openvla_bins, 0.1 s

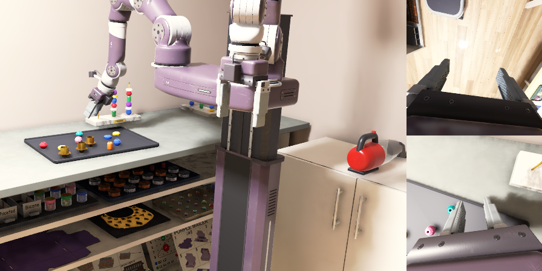R -455 -91 1928, -53 74 42, 39 -22 89, 39. L 80 -42 1023, -5 96 26, 69 23 -69, 94. Base. Camera 534, 5 -96 -26

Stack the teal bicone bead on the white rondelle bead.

120 137 116 128 123 126 105 128 128 128 128 128 128 255 128 128 128
